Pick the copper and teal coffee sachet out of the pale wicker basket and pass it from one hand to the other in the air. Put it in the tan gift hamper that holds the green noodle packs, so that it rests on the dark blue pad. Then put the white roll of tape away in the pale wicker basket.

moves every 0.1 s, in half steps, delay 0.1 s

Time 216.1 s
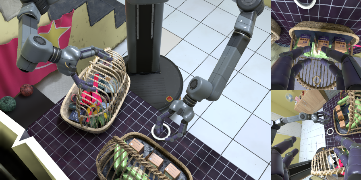C556 R464756439573568505443566451123t522428676i522571676m478571676r478429676e383741532 L530817405445567450575512435030t522525676i522476676m478475676r478525676e623727516

R593582462521542539500 L573412483
R592586468517544539500 L578412477
R590588473516544538500 L579410474
R588592477512546536500 L582410474
R586596481509548535500 L579412474
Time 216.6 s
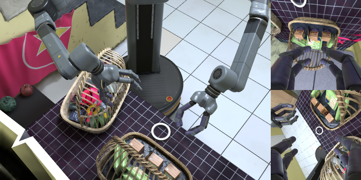C556 R488780430545589495411545491124t522428676i522571676m478571676r478428676e396742517 L551793400445568451574513435030t522525676i522476676m478475676r478525676e631717524

R583600488506550534500 L571422477
R579604493503550534500 L560434479
R574606496501550533500 L540452485
R572610500498552533500 L525470491
R565614504494552531500 L512486497
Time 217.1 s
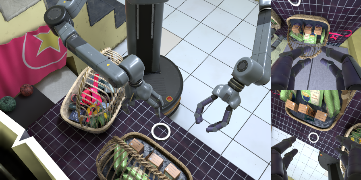C556 R508809427511598486408515537124t522428676i522571676m478571676r478428676e417744503 L565777395445568451574513434030t522525676i522476676m478475676r478525676e634714527

R560616508491552530500
R554620509487550531500 L500500500
R551620512484548530500
R542614513483546526500
R535598513483540521500
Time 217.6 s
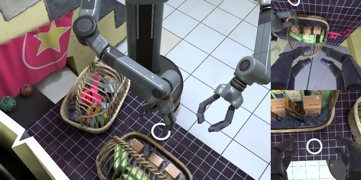C556 R521840429476595479433500574124t522428676i522571676m478571676r478428676e448752497 L566777395445568451574513434030t522525676i522476676m478475676r478525676e634714527

R522572512487528516500
R513544508491516511500
R503522505496508505500
hold
hold
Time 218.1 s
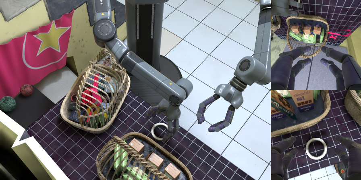C556 R524851431464591477445499584124t522428676i522571676m478571676r478428676e462757499 L566777395445568451574513434030t522525676i522476676m478475676r478525676e634714527

R500500500
R500502500
R500512500
R500526500
R498542501
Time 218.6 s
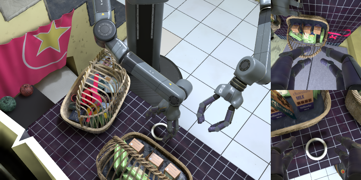C556 R524854431465591477445500583124t522428676i522571676m478571676r478428676e463758499 L566777395445568451574513434030t522525676i522476676m478475676r478525676e634714527

R499550503
R499548503
R498538501
R500528500
R500516500
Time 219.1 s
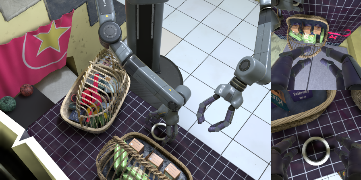C556 R524866431464591477445499583124t522428676i522571676m478571676r478428676e468762502 L566777395445568451574513434030t522525676i522476676m478475676r478525676e634714527

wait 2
R500500500
hold
Rt500506500i500496500m500497500r500505501
Rt500513500i500488500m500489500r500513501
Rr500512500
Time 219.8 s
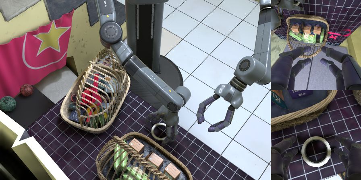C556 R524866431465591477445500583114t522434677i522567676m478568676r478432676e468763502 L566777395445568451574513434030t522525676i522476676m478475676r478525676e634714527

Ri500488500m500489500r500511500
Rt500504500i500495500m500490500r500511500
Ri500495500m500496500r500505500
Rt500505500i500495500m500501500r500501500
Rt500496500i500497500m500497500r500503500
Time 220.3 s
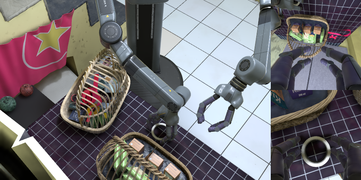C556 R524866431465591477445500583093t522443676i522555676m478558676r478441676e468763502 L566777395445568451574513434030t522525676i522476676m478475676r478525676e634714527

Rt500501500i500491500m500489500r500511500
Rt500506500i500483499m500479499r500520499
Rt500514499i500478498m500474498r500527498
hold
Rt500498500i500513501m500496500r500504500
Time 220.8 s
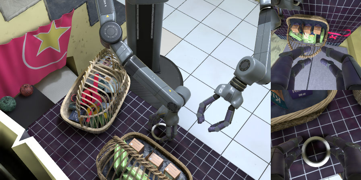C556 R524866431465591477445500583061t522453676i522534674m478555676r478444676e468763502 L566777395445568451574513434030t522525676i522476676m478475676r478525676e634714527

Rt500494500r500504500
Rm500496500r500505500
Rm500494500
Rr500506500
Rm500493500r500507500
R498492501m500492499r500508500
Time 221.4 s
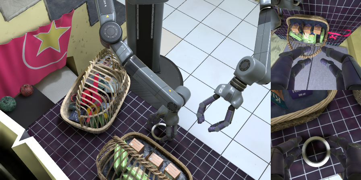C556 R524866431465591477445500583085t522448676i522552676m478556676r478444676e468763502 L566777395445568451574513434030t522525676i522476676m478475676r478525676e634714527

R498480501m500491499
R498458501500498500500r500509500
R496438505502494499500m500490500r500510500
R489418512504488499500m500489500r500511500
R481404522506482498500
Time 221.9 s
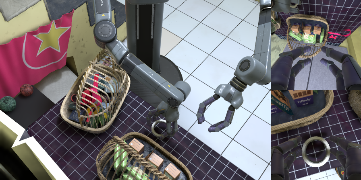C556 R523853432467591476440499580085t522448676i522552676m478556676r478444676e458757499 L566777395445568451574513434030t522525676i522476676m478475676r478525676e634714527

R475390531511476498500m500488500r500512500
R468384535512470497500
R463380539512466497500m500487500r500513500
R460380541512464497500
R456382542512464497500m500486500r500514499
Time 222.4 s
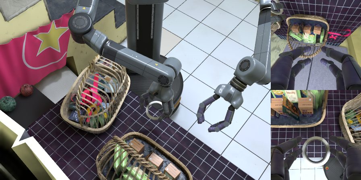C556 R515822442477594475420496559086t522448676i522552676m478555676r478444676e432743497 L566777395445568451574513434030t522525676i522476676m478475676r478525676e634714527

R453386541512464497500
R447388540511462498500m500485499r500515499
R441390542511462498500r500515499
R435394543509462496500m500484499r500515499
R430398542508462497500m500483499r500516499
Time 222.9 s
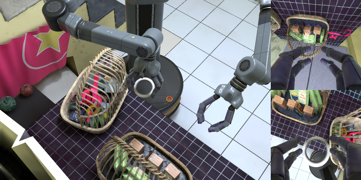C556 R500792454490597476404496527086t522448676i522552676m478555676r478445676e407731507 L566777395445568451574513434030t522525676i522476676m478475676r478525676e634714527

R421404543507462496500
R416410544507462496500m500483499r500517499
R407420545505462497500m500482499
R401428547504462495500
R395438548502462496500m500481499r500518499
